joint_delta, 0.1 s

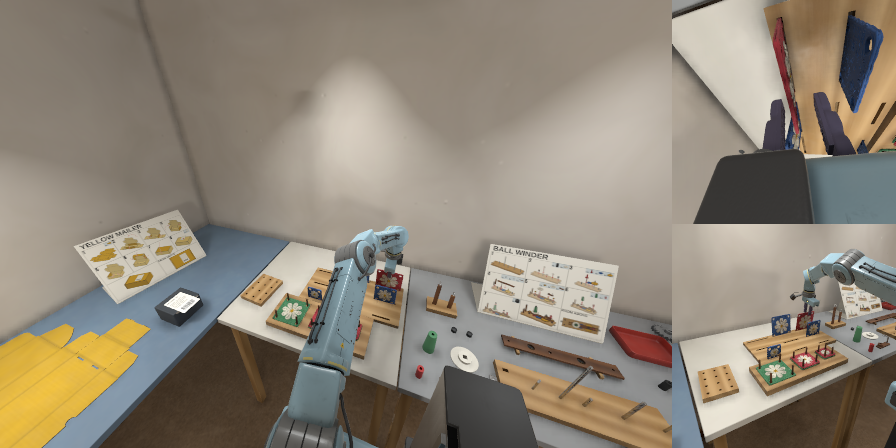R joints 82 72 -37 47 19 75 48, 4 -720 134, 0 -11 -99, 0 99 -11, 30. Torso joints 584. Base. Camera -29 99 818, 30 -82 -50, -94 -34 0

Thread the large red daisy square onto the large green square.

R500511501497502495503500 B500500500
